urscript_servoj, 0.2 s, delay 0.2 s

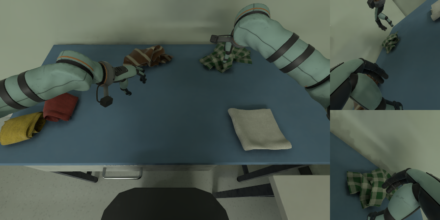R joints 67 51 -42 94 69 -103 95, 639 -230 920, 7 -2 -100, 95 -29 7, 52, tips 13 7 104, 18 72 105, 4 71 105. L joints 58 61 -47 123 70 -62 46, 498 97 903, 15 -15 -98, -69 69 -21, 50, tips 13 -8 104, 18 -71 105, 3 -71 105. Torso joints 195. Base. Head 0 48. Camera 167 0 1298, 52 0 -86, 0 -100 0
servoj([1.1661, 0.8825, -0.7405, 1.6385, 1.1978, -1.8008, 1.6655]) # right
rq_move(92) # right
set_thumb([0.013, 0.007, 0.104]) # right
set_index([0.018, 0.072, 0.105]) # right
set_middle([0.004, 0.071, 0.105]) # right
servoj([1.0037, 1.0620, -0.8275, 2.1435, 1.2187, -1.0770, 0.8051]) # left
rq_move(97) # left
set_thumb([0.013, -0.008, 0.104]) # left
set_index([0.018, -0.071, 0.105]) # left
set_middle([0.003, -0.071, 0.105]) # left
set_torso([0.195])
set_base([0.000, 0.000, 0.0000])
set_head([-0.0004, 0.8389])

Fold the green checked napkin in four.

servoj([1.2744, 0.6804, -0.7984, 1.2970, 1.0723, -1.6912, 1.5921]) # right
rq_move(91) # right
set_thumb([0.013, 0.008, 0.104]) # right
set_index([0.018, 0.071, 0.106]) # right
servoj([1.0030, 1.0625, -0.8269, 2.1443, 1.2187, -1.0757, 0.8046]) # left
rq_move(96) # left
set_middle([0.004, -0.071, 0.105]) # left
set_base([0.000, 0.000, 0.0001])
